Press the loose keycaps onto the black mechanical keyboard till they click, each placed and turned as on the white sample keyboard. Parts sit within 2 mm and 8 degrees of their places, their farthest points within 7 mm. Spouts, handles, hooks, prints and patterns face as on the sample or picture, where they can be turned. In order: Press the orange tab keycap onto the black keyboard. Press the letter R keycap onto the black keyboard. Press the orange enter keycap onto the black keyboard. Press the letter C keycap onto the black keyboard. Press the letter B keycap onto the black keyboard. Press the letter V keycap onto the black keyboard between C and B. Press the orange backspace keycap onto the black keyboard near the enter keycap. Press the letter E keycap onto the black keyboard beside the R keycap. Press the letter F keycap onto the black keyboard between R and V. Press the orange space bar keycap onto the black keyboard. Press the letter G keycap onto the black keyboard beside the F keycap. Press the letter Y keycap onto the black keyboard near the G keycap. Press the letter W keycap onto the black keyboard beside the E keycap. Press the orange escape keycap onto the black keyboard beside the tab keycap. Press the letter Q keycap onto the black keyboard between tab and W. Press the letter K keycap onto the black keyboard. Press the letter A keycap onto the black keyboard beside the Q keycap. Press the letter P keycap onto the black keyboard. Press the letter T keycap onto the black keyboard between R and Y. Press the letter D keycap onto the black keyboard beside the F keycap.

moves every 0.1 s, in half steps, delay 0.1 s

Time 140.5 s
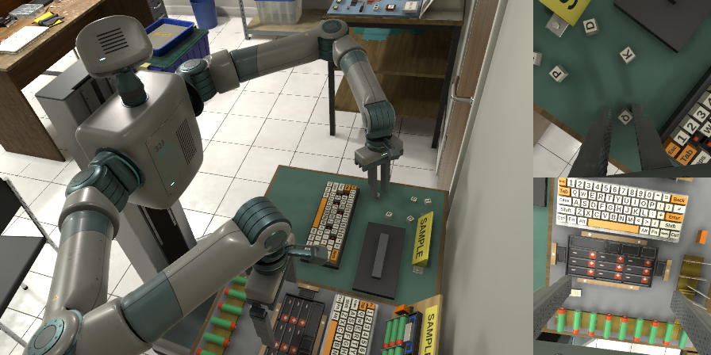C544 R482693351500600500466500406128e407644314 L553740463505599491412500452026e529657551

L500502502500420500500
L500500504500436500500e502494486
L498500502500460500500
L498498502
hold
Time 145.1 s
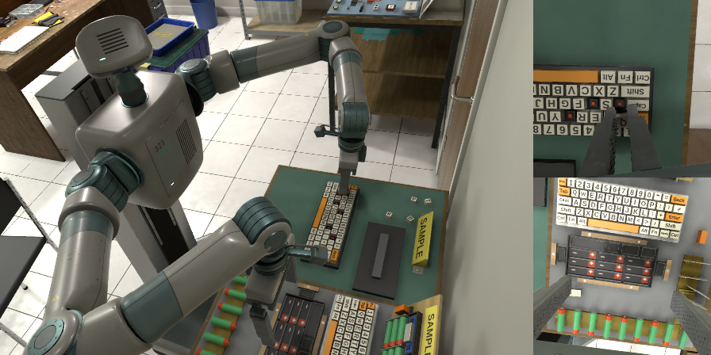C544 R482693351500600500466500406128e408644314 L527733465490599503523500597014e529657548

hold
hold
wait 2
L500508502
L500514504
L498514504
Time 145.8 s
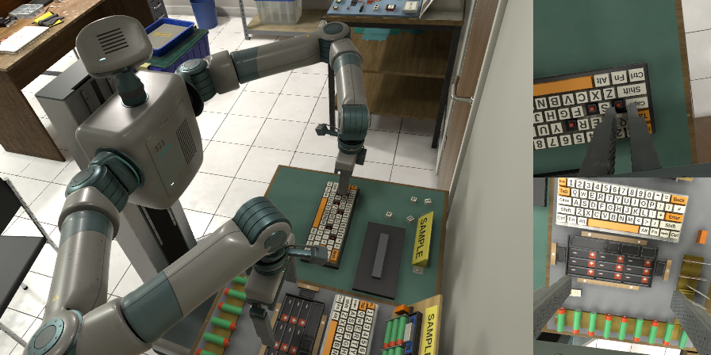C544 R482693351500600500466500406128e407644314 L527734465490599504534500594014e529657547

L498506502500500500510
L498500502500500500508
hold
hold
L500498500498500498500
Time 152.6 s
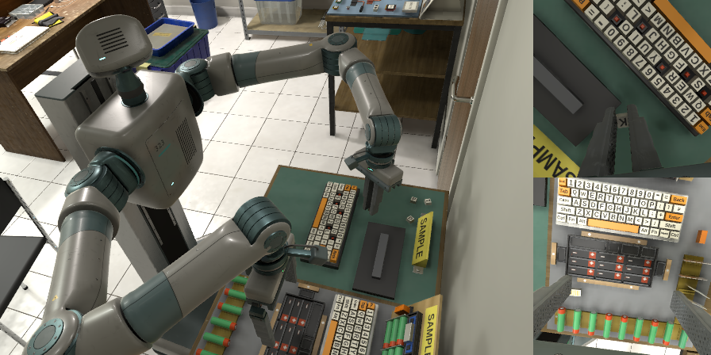C544 R482693351500600500466500406128e407644314 L539730440492600495449500586014e531657528

L369500479500586502500e499502456
L385506483500586502500e499510454
L406510486500586502500e499512454
L431514492500580502500e497512460
L457518495500566502500e499516470
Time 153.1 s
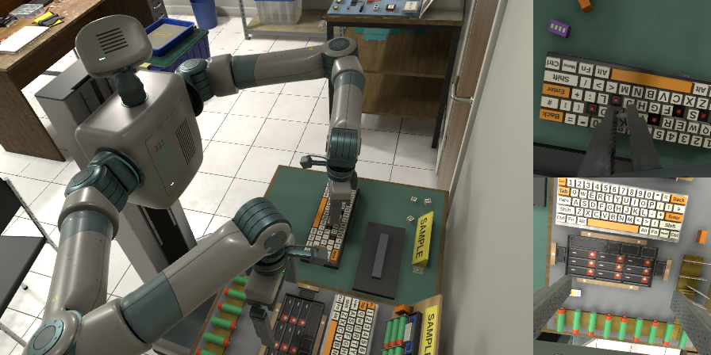C544 R482693351500600500466500406128e407644314 L515731435490599501509500600014e531656520

L476520501500546500500
hold
hold
hold
hold
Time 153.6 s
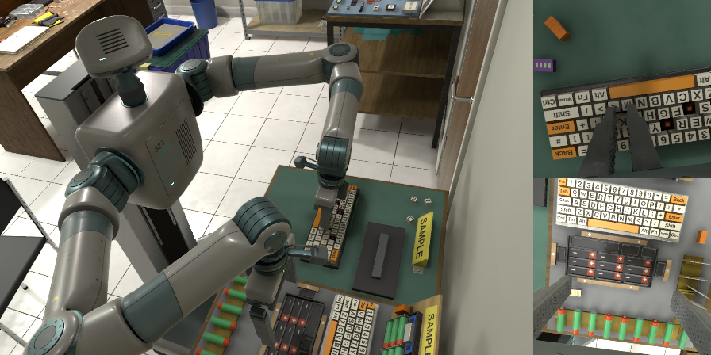C544 R482693351500600500466500406128e408644314 L511734435490599504534500594014e531658516

L500506502
L500514502
hold
L498506502498502500508
hold
hold
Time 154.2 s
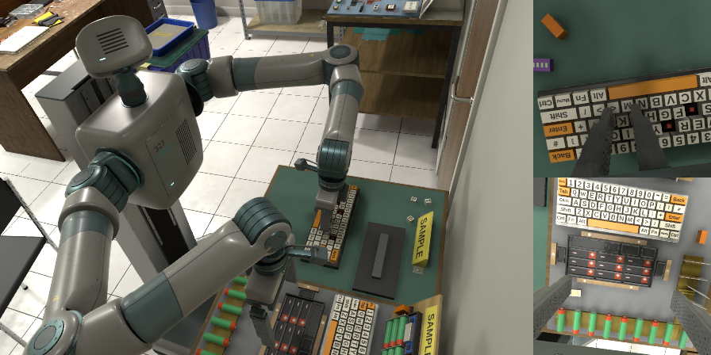C544 R482693351500600500466500406128e407644314 L511736435490599504534500594023e531660516

L498498502500500500500
L500498500
L508494499497500490500
L514488496492500481500
L512486497492500481500
L506488499495500489485
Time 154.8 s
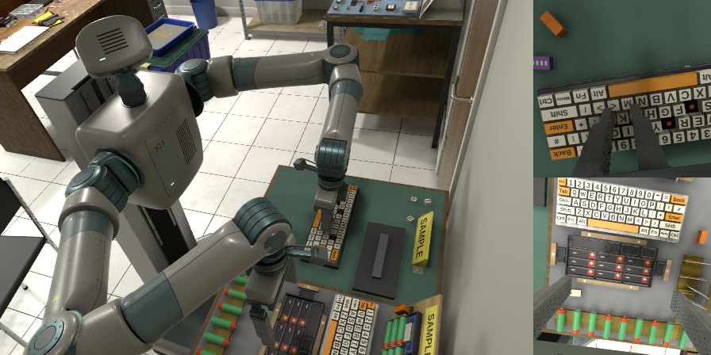C544 R482693351500600500466500406128e407644314 L512735434493600503535500594022e531659516

L502494502
L502500502
L500504502
L498508502
L498512502
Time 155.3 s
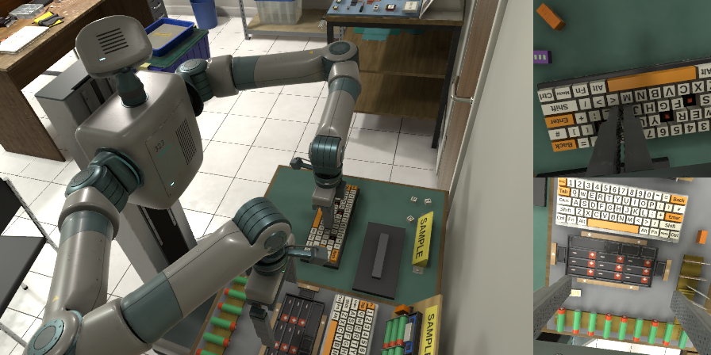C544 R482693351500600500466500406128e408644314 L513734434499600500535500594005e531658517

L498518502
L498526502
L498532502
L498534504
hold
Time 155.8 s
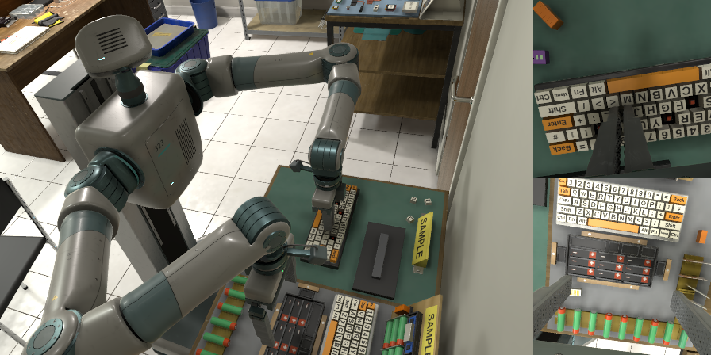C544 R482693351500600500466500406128e408644314 L513736434500600500535500594005e531659517

hold
hold
hold
hold
L498508504
L494484503500500500500e498484496
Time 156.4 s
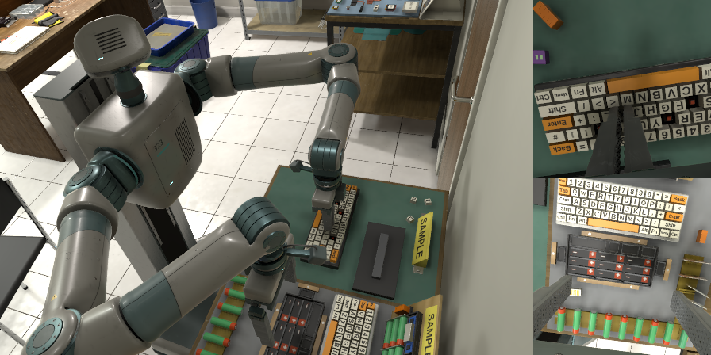C544 R482693351500600500466500406128e408644314 L513736434500600500535500594005e531659517

L480468498
L457456493500498500521
L424458484500494500500
L397472477500490502500
L380486469500486504500
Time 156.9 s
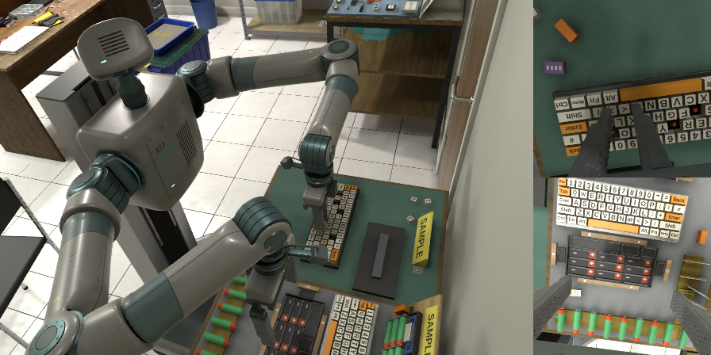C544 R482693351500600500466500406128e408645315 L505730432500600500533500594026e530655514

L372494468501482506500
L368498469501478508500
L366502469501478508500e480502416
L370510468501478508500e476506412
L378520472501478508500e474512416
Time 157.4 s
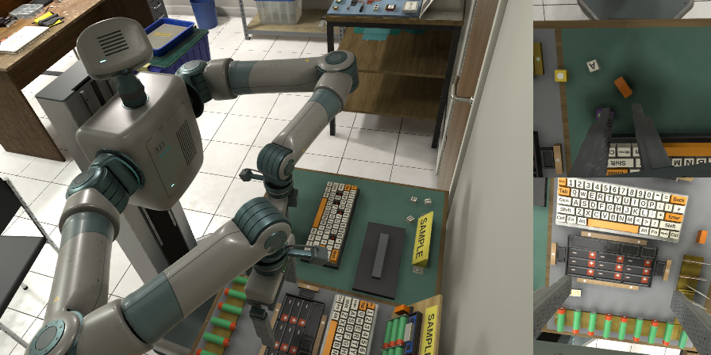C544 R482693351500600500466500406128e408645315 L482730426496600500521500598026e527654498

L401538477501476508500
L428548486501478508500
L457548493501480508500
L480540498501486506500
L492524501
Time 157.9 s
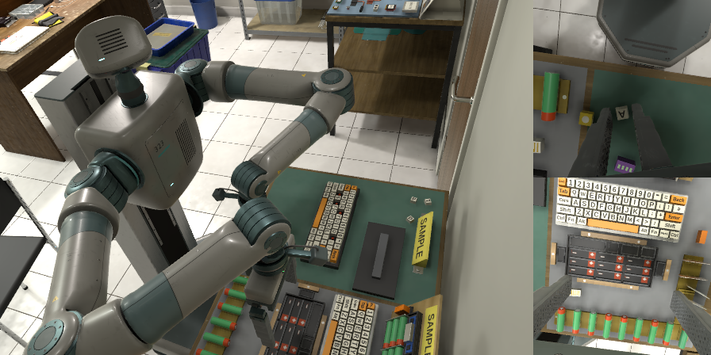C544 R482693351500600500466500406128e408644315 L462738421491600501504500600026e523659485

L498512502498496502500
hold
L498500502
L498498502500500500500
hold
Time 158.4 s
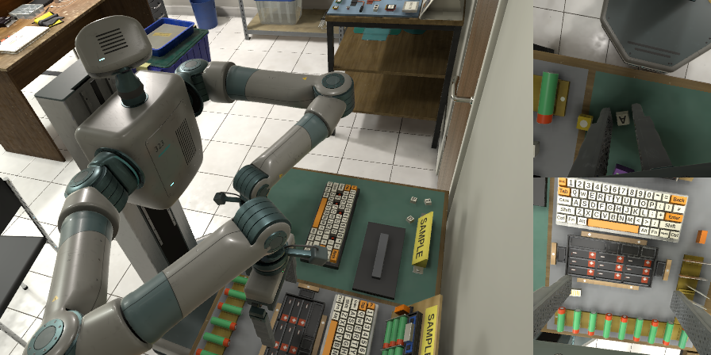C544 R482693351500600500466500406128e408644314 L462740421489599500501500600026e523662485

L498502502
L498510502500498500500
L498512502500496500500
L500510502
hold
